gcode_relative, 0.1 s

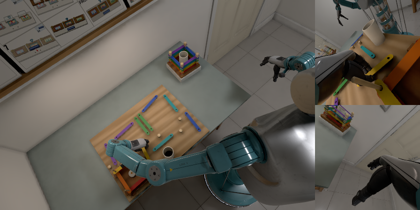R 414 -228 169, 0 0 -100, 100 0 0, 96, tips 15 -12 123, 21 106 124, 4 106 125. L 289 575 26, 1 -3 -100, -17 98 -3, 15, tips 15 -32 125, 21 -61 126, 4 -62 126. Base. Camera -4 452 1070, 45 -4 -89, -31 -94 -12

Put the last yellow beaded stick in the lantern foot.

T2 G91 G1 X-0.6 Y0.3 Z7.7 A0.0 B0.0 C0.2 S0.5
